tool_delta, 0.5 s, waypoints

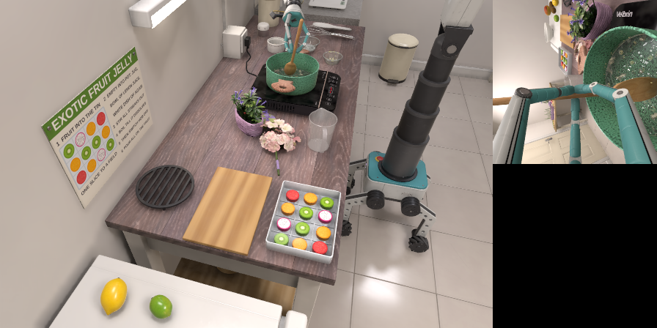R 172 599 1244, -7 40 -91, 53 79 31, 5, tips 0 -6 198, 5 1 198, -13 9 200. Base. Camera 808, 0 69 72, 100 0 0

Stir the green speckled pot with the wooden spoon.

R492491528500501500495t500508497i488494494m514489494 B500500500
